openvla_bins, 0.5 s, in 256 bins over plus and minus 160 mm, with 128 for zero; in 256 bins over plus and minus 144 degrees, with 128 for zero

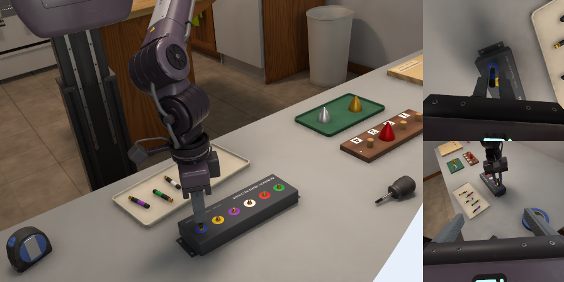R -379 6 685, 88 28 37, 16 57 -80, 110. L -22 127 806, 10 86 50, -14 -49 86, 18. Camera 1383, -11 -86 -50

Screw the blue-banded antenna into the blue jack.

128 128 128 128 128 128 255 128 129 127 128 128 128 41
